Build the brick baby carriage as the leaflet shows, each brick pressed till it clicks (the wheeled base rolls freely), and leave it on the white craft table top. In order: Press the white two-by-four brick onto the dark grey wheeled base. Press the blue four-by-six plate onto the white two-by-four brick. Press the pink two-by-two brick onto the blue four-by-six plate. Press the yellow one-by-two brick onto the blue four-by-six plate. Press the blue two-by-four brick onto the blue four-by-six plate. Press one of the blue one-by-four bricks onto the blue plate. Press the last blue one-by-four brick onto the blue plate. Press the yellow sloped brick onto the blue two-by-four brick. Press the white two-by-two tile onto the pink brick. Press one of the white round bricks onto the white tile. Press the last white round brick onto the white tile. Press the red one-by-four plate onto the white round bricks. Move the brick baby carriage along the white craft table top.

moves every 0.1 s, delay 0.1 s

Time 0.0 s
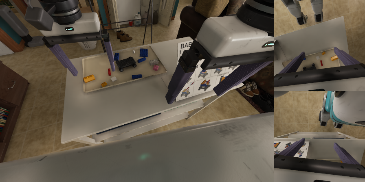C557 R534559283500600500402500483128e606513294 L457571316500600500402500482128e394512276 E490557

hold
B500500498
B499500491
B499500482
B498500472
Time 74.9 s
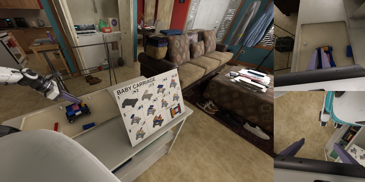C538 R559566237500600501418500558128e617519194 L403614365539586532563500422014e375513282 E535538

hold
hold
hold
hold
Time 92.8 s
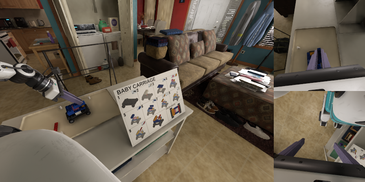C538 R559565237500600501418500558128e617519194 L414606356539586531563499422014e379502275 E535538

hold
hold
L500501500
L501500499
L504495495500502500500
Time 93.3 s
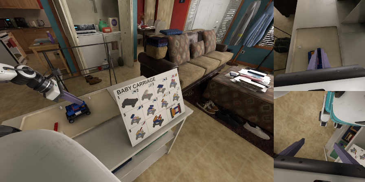C538 R559565237500600501418500558128e617519194 L413606356539586532563500423014e378503275 E535538

L509491490500504500500
L517501480500508500500
L524516471500512500500
L526527466500514500500
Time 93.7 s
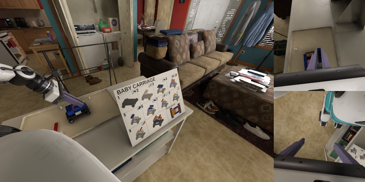C538 R559565237500600500418500558128e617519194 L420607348542586528554501416014e378502272 E535538

L525531466500515500500
L520530472500512500500
L515527480499508500500
L508522488499505500500
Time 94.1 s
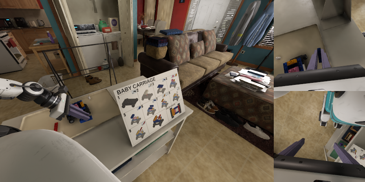C538 R559565237500600501418500558128e617519194 L429620336547586520538501408014e376507275 E535538

L503516495
L500511499
L500509500
L500507500
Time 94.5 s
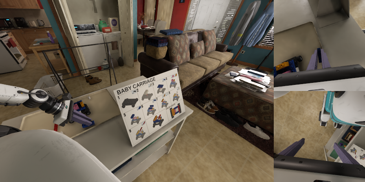C538 R559565237500600501418500558128e617519194 L430625334547586519536500407014e376510278 E535538

L500506500
L499504500
L500503500
hold
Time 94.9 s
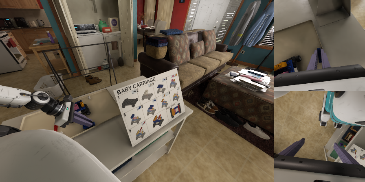C538 R559565237500600501418500558128e617519194 L430628334547586519537500407014e375512279 E535538

L500501500
hold
hold
L500501500500500500517
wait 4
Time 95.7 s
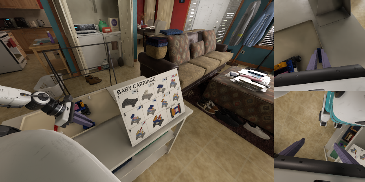C538 R559566237500600501418500558128e617519194 L430628334547586519537500407027e375512280 E535538

hold
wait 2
L500493500
L500486500
L500486500
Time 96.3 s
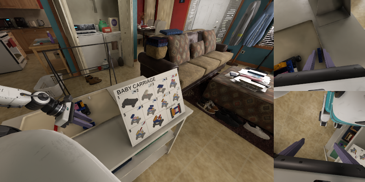C538 R559565237500600500418500558128e617519194 L430627334547586519537500407031e375511279 E535538

L500489500
hold
L500498500
hold
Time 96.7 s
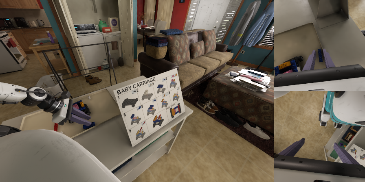C538 R559565237500600501418500558128e617519194 L430622334547586519537500407031e376508276 E535538

hold
L500504501
L499509501499499501500
L499513501
L500513500
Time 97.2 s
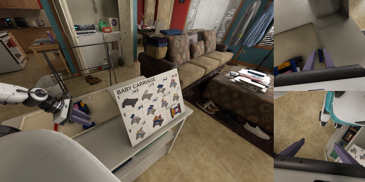C538 R559565237500600501418500558128e617519194 L430624335546587518537500407031e376509278 E535538

L501508500
hold
hold
hold
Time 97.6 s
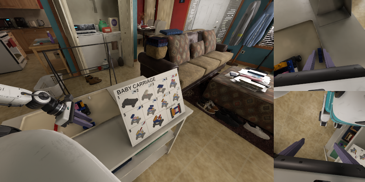C538 R559565237500600501418500558128e617519194 L430628335546587518537500407031e376511280 E535538

L499500500500500500469
hold
hold
hold
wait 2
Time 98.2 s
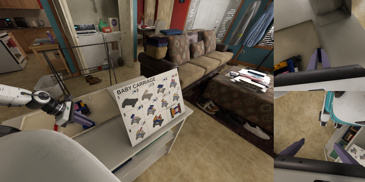C538 R559565237500600501418500558128e617519194 L430628335546587518537500407014e376511280 E535538

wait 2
L499490501500499500500
L497478504500498500500
L491465510500494500500
L485456518500490499500
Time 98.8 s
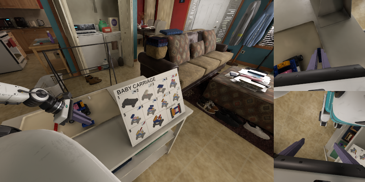C538 R559565237500600500418500558128e617519194 L429623336546587519539500408014e376508278 E535538

L479456524500488499500
L475463529501487500500
L474479531501488500500
L475495530500490499500
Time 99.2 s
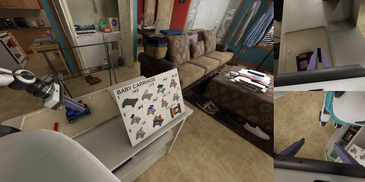C538 R559565237500600501418500558128e617519194 L419604347541587528556500417014e379500270 E535538

L481506522500493500500
L489509513501496500500
L496506505501498501500
hold
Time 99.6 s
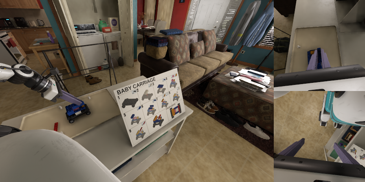C538 R559565237500600501418500558128e617519194 L412605355539586531563500422014e378503273 E535538

hold
L499503500
L499507501499501500500
L499510501
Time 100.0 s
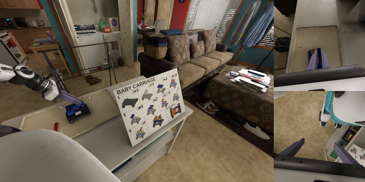C538 R559565237500600501418500558128e617519194 L412607355538587532563500423014e378504275 E535538

L500511500
L498508499
L496505498
L495503500
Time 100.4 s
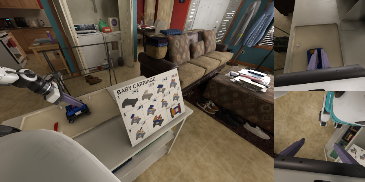C538 R559565237500600501418500558128e617519194 L411610355539587531563500422014e377505276 E535538

L496503502
L498504501
L499504500
L499505499
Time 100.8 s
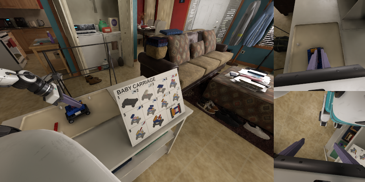C538 R559565237500600501418500558128e617519194 L410612356539587531563500422014e377507276 E535538

L500504499
L500504499
hold
hold
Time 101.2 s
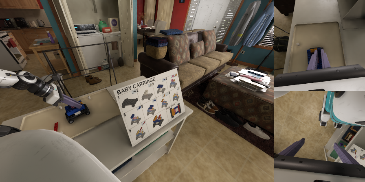C538 R559566237500600501418500558128e617519194 L410612355539587531563500422014e377507276 E535538

L500507499501500498500
L500510499502500497500
L500510499502500497500
L500508499500500499500
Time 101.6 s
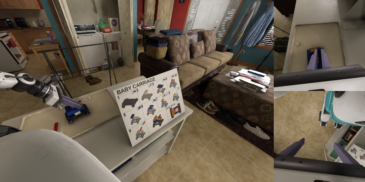C538 R559566237500600501418499558128e617519194 L410613356541585533563500422014e375509275 E535538

L500505499497500502500
L501502500496500504500
L501501500497501503500
hold
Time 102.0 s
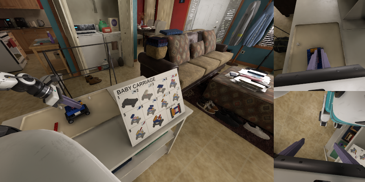C538 R559566237500600501418500558128e617519194 L410613355540586532563500423014e376508276 E535538

hold
hold
L501500499499500501515
hold
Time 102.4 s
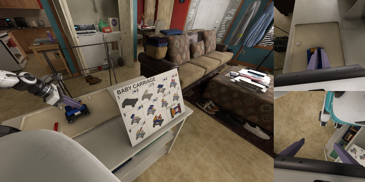C538 R559565237500600501418500558128e617519194 L410613355539587531563500422014e377507276 E535538

hold
hold
hold
hold
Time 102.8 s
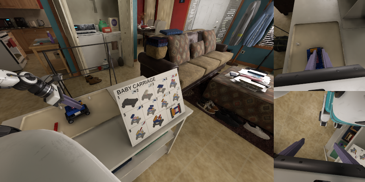C538 R559565237500600501418500558128e617519194 L410613355538587531563500422029e377507277 E535538

L499500501
hold
hold
hold
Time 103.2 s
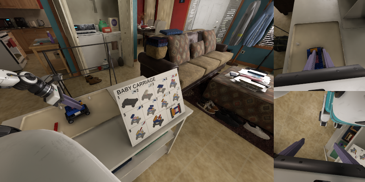C538 R559565237500600501418500558128e617519194 L410613355538587531563500422029e377507277 E535538

L498492499500498500526
L493485497499495501500
L480484493497487503500e512475491
L469489489496480504500e517470492
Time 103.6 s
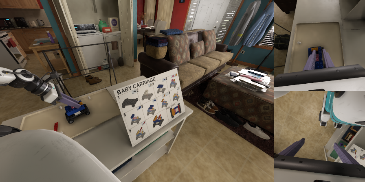C538 R559565237500600501418500558128e617519194 L406609354534588532570500429030e379501274 E535538

L462495484494475505500e519471495
L460500481493472505500e520474500
L460505479492472504500e520478507
L461509477492472503500
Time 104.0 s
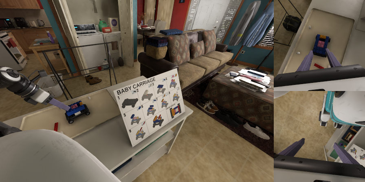C538 R559566237500600501418500558128e617519194 L391608347516593534590500457055e386492273 E535538

L463512475491472502500
L464512473491472502500
L466512471491472501500
L468512470491472500500
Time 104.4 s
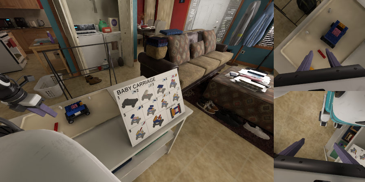C538 R559566237500600501418500558128e617519194 L375613336501597525600499499055e392487278 E535538

L470513469491472499500
L472513468491473498500
L474512467492473497500
L477511467493474497500
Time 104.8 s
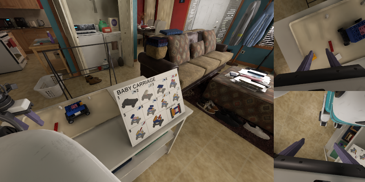C538 R559566237500600501418500558128e617519194 L362618322496599511592499540055e394488285 E535538

L481511471493478497500
L486510477495482497500
L491508484497488498500
L494506490498493499500
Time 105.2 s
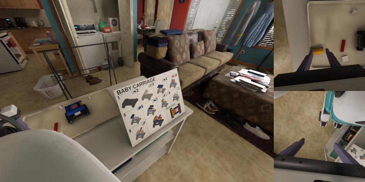C538 R559566237500600501418500558128e617519194 L355623311499600502575499566055e391492287 E535538

L497503496
L499501499499499500500
hold
hold
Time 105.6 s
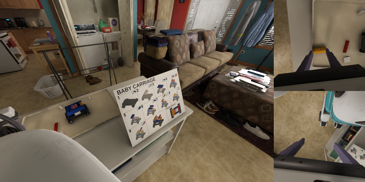C538 R559566237500600501418500558128e617519194 L353624309500600500572500570055e390494288 E535538

L501500500500500500524
hold
hold
hold
L500501500
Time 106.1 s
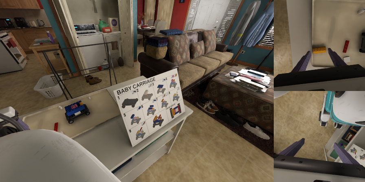C538 R559566237500600501418500558128e617519194 L354624309500600500572500570079e390494288 E535538

L500507500500501500500
L500513499500502500500
L500515499
L501513500
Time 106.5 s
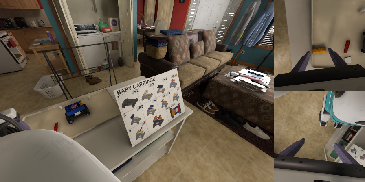C538 R559566237500600501418500558128e617519194 L354627309500600500573500569079e388497289 E535538

L501508500
hold
hold
hold
L500500500500500500460
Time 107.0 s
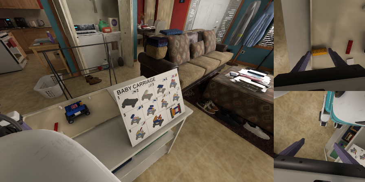C538 R559566237500600501418500558128e617519194 L354630309500600500573500569079e387498290 E535538

L500500500500500500460
L500500500500500500460
hold
L500500500500500500460
L500500500500500500490
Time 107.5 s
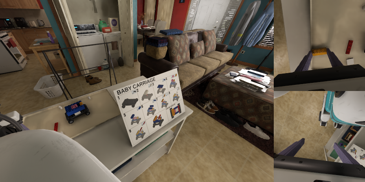C538 R559566237500600501418500558128e617519194 L354630309500600500573500569062e387498290 E535538

L500500500500500500490
L500500500500500500490
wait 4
L501491502500502500500
L504481505500505500500
L511476512500514500500
L519477518500523500500
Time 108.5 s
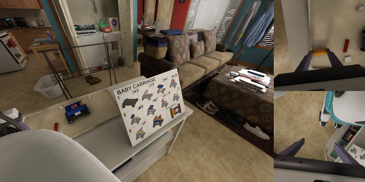C538 R559566237500600501418500558128e617519194 L356624311500600500580500561062e391493289 E535538

L523477523500529500500
L525478526500531499500
L525478526500531499500
L525478526500532499500
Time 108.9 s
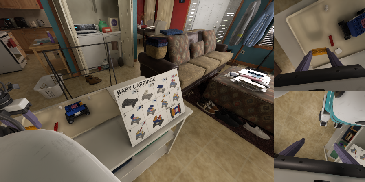C538 R559566237500600500418500558128e617519194 L365615321500600500597500525062e395488288 E535538

L525477526500532500500
L526478527500531500500
L526480527500531499500e507494498
L526482527500532499500e505496500
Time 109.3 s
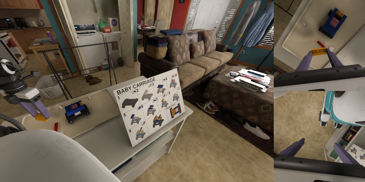C538 R559566237500600501418500558128e617519194 L376605332499600500597501477062e400483287 E535538

L527488528500532499500
L527495528501530500500
L524501525501525500500
L519503520500520499500
